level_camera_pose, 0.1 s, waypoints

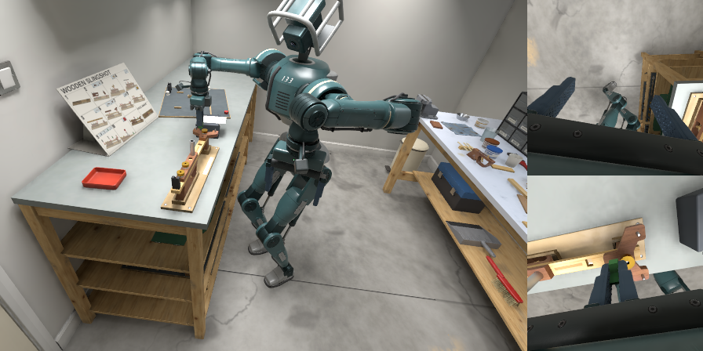R -209 526 1068, 0 100 0, 5 0 100, 11. L 114 422 524, 1 100 0, -94 1 34, 110. Base. Camera 690, 6 58 81, 99 -10 0
R448631517500600500505500600011 L528605381501600500406501534110 B500500500

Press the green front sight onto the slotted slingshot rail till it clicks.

R449636507500600499502501600000 L528605381501600500407501535110
